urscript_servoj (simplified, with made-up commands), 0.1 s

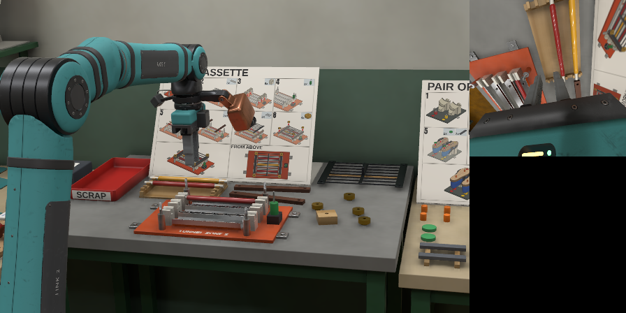R joints -14 11 88 -1 81 86, 750 166 99, 0 -1 -100, 95 31 0, 23. Camera -598 -880 598, 79 54 -28, 55 -83 -4
servoj([-0.2390, 0.1910, 1.5337, -0.0106, 1.4145, 1.4974])
rq_move(201)

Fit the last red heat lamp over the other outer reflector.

servoj([-0.2907, 0.2493, 1.5084, -0.0048, 1.3793, 1.5487])
